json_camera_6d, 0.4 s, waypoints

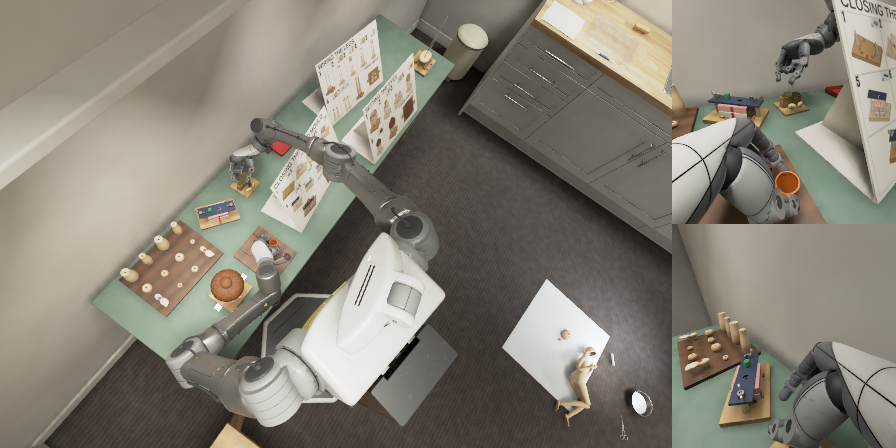R -374 -175 1383, -16 84 52, -98 -8 -17, 13, tips 15 30 134, 16 71 135, 7 47 80, -11 44 71. L -247 76 1383, 23 -10 97, 72 68 -10, 14, tips 15 -30 134, 17 -73 135, 7 -47 72, -11 -44 64. Base. Camera 2151, 19 -34 -92
{"right": {"position": [-0.374, -0.175, 1.383], "rotation": [0.106, 0.541, -0.834, -0.982, -0.076, -0.174], "gripper": 0.013, "thumb": [0.015, 0.030, 0.134], "index": [0.016, 0.071, 0.135], "middle": [0.007, 0.047, 0.080], "ring": [-0.011, 0.044, 0.071]}, "left": {"position": [-0.247, 0.076, 1.383], "rotation": [0.648, -0.725, -0.233, 0.724, 0.681, -0.105], "gripper": 0.014, "thumb": [0.015, -0.030, 0.134], "index": [0.017, -0.073, 0.135], "middle": [0.007, -0.047, 0.072], "ring": [-0.011, -0.044, 0.064]}, "base": [0.000, 0.000, 0.000]}

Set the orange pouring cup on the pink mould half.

{"right": {"position": [-0.374, -0.175, 1.383], "rotation": [0.106, 0.541, -0.834, -0.982, -0.076, -0.174], "gripper": 0.013, "thumb": [0.015, 0.030, 0.134], "index": [0.016, 0.072, 0.135], "middle": [0.007, 0.047, 0.080], "ring": [-0.011, 0.044, 0.071]}, "left": {"position": [-0.241, 0.048, 1.320], "rotation": [0.648, -0.725, -0.233, 0.724, 0.681, -0.104], "gripper": 0.000, "thumb": [0.015, -0.042, 0.131], "index": [0.018, -0.061, 0.132], "middle": [0.007, -0.048, 0.068], "ring": [-0.011, -0.045, 0.061]}, "base": [0.000, 0.000, 0.000]}
